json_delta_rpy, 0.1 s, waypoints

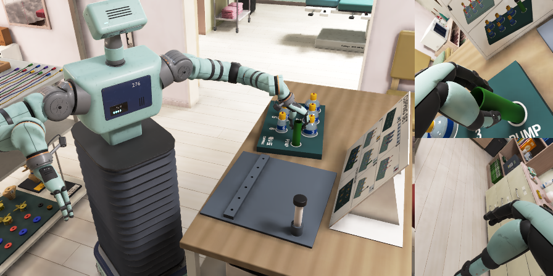R 428 -365 232, 0 0 -100, 100 0 0, 81, tips 13 -10 103, 18 89 104, 3 90 105. L 403 563 106, -2 1 -100, -63 -77 1, 24, tips 12 -19 104, 20 -56 105, 5 -56 105. Base. Camera 1306 -507 925, -69 48 -53, 59 81 -3

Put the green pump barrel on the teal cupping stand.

{"right": {"position": {"x": -0.2, "y": -0.4, "z": -0.3}, "rotation": {"roll": 0.1, "pitch": 0.0, "yaw": 0.0}}, "left": {"position": {"x": 0.0, "y": -0.1, "z": 0.0}, "grip": 0.12, "thumb": {"thumb_x": 0.4, "thumb_y": -3.5, "thumb_z": -0.5}, "index": {"index_x": -1.0, "index_y": 1.0, "index_z": 0.0}, "middle": {"middle_x": 0.0, "middle_y": 2.5, "middle_z": -0.5}}, "base": {"forward": -0.1, "left": 0.0, "turn_left": 0.0}}
